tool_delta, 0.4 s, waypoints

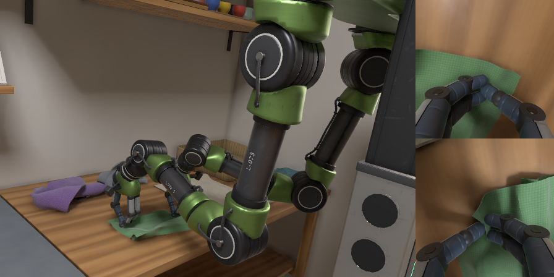R -37 517 1110, 0 100 0, 64 0 -77, 0, tips 0 -8 143, 12 8 144, -12 9 145. L -179 517 1002, 0 100 0, -84 0 54, 0, tips 0 4 144, 12 -5 145, -12 -4 146. Base. Camera 533, 3 23 97, 99 -13 0

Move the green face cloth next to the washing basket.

R501501495500500500500t500515493i500490496m500488495 L500498496500500500500t500495499i500505499m500505499 B500500500
